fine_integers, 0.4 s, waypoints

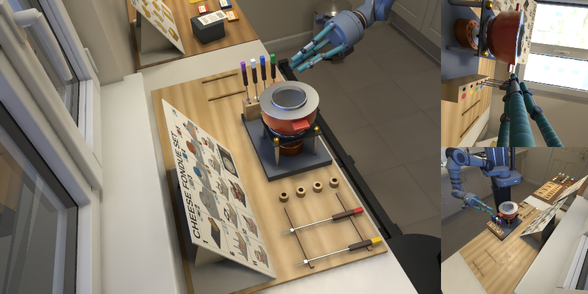R 493 -274 1028, 75 62 -21, -38 67 64, 23. Base. Camera 487 617 1662, 20 -65 -73, -98 -16 -13
49341,-27403,102829,205,18979,9899,2262,0,0,0

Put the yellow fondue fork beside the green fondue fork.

46112,-18652,106203,-5121,19410,9063,2264,9,-18,0
